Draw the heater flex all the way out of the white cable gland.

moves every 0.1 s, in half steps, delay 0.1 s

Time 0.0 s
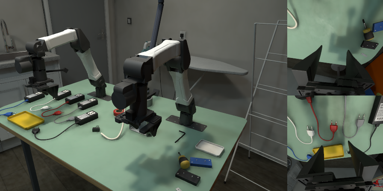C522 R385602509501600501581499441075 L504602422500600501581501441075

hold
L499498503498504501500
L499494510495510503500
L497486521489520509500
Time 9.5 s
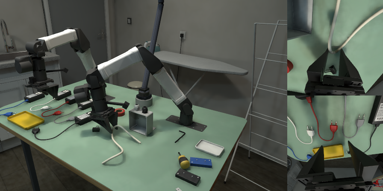C522 R385602509501600501581499441075 L469623460514599491446500416046

L489470505509500513500
L492442505514500522500
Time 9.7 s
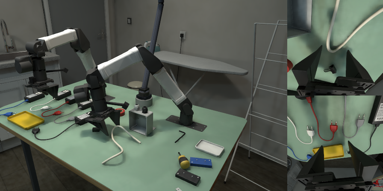C522 R385602509501600501581499441075 L468623461513599493446501416075

L495418503517500530500
L499402498518500536500
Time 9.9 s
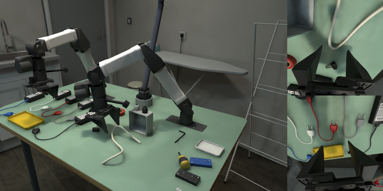C522 R385602509501600501581499441075 L467619461507600497446501416075

L507400496519500533500
L515408498518500529500
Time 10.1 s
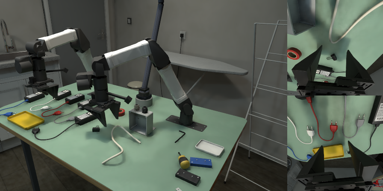C522 R385602509501600501581499441075 L466610461496600502446499416075

L518422498517500523500
L513436499512500519500
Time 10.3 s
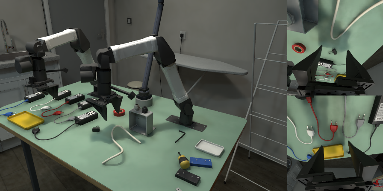C522 R385602509501600501581499441075 L468604461489599507446500416075

L508452497509500513500
L503468498
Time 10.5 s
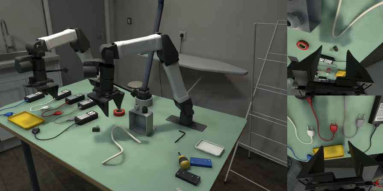C522 R385602509501600501581499441075 L469600461485598511446501416075

hold
hold
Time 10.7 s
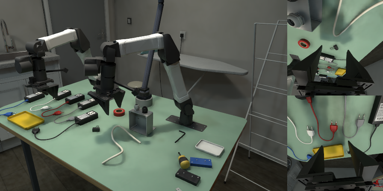C522 R385602509501600501581499441075 L470598461484598512446501416075

hold
hold
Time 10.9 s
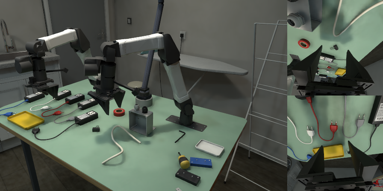C522 R385602509501600501581499441075 L470598461484598512446501416075

hold
hold
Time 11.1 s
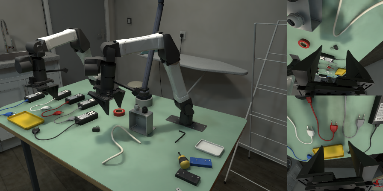C522 R385602509501600501581499441075 L470598461484598512446501416075

hold
hold
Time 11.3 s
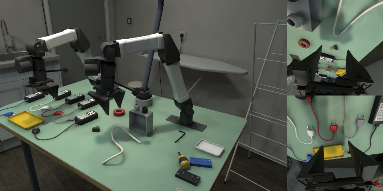C522 R385602509501600501581499441075 L470598461484598512446501416075

hold
hold
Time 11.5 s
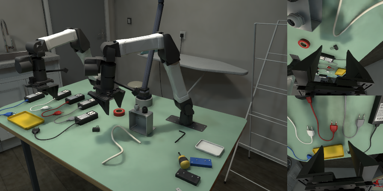C522 R385602509501600501581499441075 L470598461484598512446501416075

done
